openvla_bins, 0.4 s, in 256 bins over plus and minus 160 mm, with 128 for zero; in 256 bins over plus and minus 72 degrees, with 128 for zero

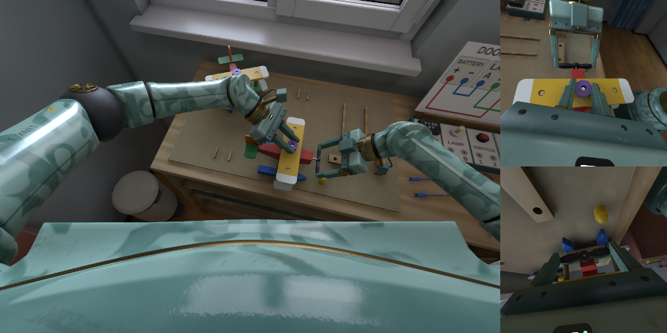R 217 -19 607, -62 20 76, -21 89 -41, 91. L 118 -62 566, 73 57 37, -45 81 -37, 29. Base. Camera 1419, 0 -41 -91

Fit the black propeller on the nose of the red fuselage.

124 127 128 128 128 128 187 128 128 128 128 128 128 44 128 128 128
